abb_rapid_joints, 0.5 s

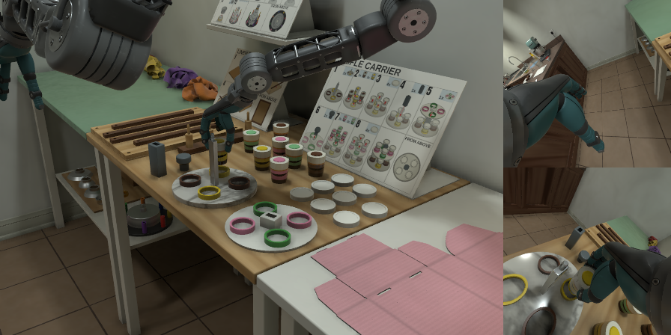R joints -9 26 -27 92 -9 -43 47, 423 -239 94, 0 -1 -100, 100 -9 1, 40, tips 15 18 125, 24 73 125, 6 73 125, -10 42 56. L joints 28 15 -32 82 9 -66 31, 632 148 282, 0 0 -100, -100 0 0, 96, tips 15 12 123, 21 -106 124, 4 -106 125, -13 -107 122. Torso joints 768. Base. Camera -246 750 551, 46 -79 -40, -87 -50 -1
T_ROB_R: MoveAbsJ [-9.0,26.0,-26.9,92.0,-8.8,-43.0,47.2], vmax, fine, tool0;
T_ROB_R: g_MoveTo 39.7;
T_ROB_R: Set_thumb [14.9,18.1,124.5];
T_ROB_R: Set_index [24.2,73.1,125.5];
T_ROB_R: Set_middle [6.2,72.5,125.2];
T_ROB_R: Set_ring [-9.8,42.1,56.4];
T_ROB_L: MoveAbsJ [27.9,15.2,-32.1,81.5,8.6,-65.9,30.9], vmax, fine, tool0;
T_ROB_L: g_MoveTo 96.0;
T_ROB_L: Set_thumb [15.0,12.0,123.1];
T_ROB_L: Set_index [21.1,-105.6,124.2];
T_ROB_L: Set_middle [4.0,-106.2,125.3];
T_ROB_L: Set_ring [-12.6,-106.9,121.5];
Set_torso [768.3];
Set_base [0.0,0.0,0.0];

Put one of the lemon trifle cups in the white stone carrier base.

T_ROB_R: MoveAbsJ [-8.7,26.0,-27.2,91.3,-8.3,-42.2,46.8], vmax, fine, tool0;
T_ROB_R: g_MoveTo 24.8;
T_ROB_R: Set_thumb [17.0,40.2,120.2];
T_ROB_R: Set_index [22.8,61.6,123.3];
T_ROB_R: Set_middle [6.1,62.5,122.2];
T_ROB_R: Set_ring [-9.8,42.6,55.8];
Set_base [-0.1,0.1,0.0];
